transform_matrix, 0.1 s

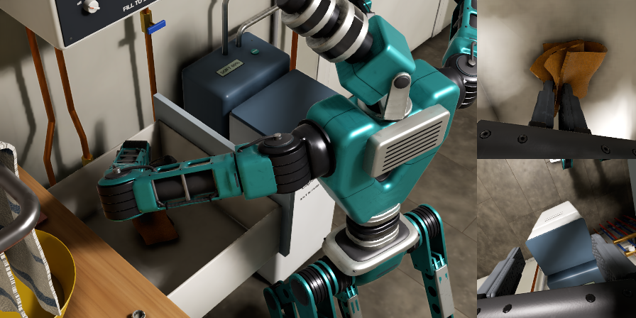R 380 -195 1018, 0 0 -100, 0 100 0, 94. L 418 365 701, 0 1 -100, -99 10 0, 13. Camera -669 788 2041, 59 -38 -71, -54 -84 0
right matrix: -1.000 0.000 0.000 0.380 0.000 1.000 0.000 -0.195 0.000 0.000 -1.000 1.018; gripper: 0.094
left matrix: -0.103 -0.995 0.002 0.418 -0.995 0.103 0.007 0.365 -0.007 -0.001 -1.000 0.701; gripper: 0.013

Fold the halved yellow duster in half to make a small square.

left matrix: -0.104 -0.995 -0.001 0.406 -0.995 0.104 0.003 0.366 -0.003 0.001 -1.000 0.718; gripper: 0.009
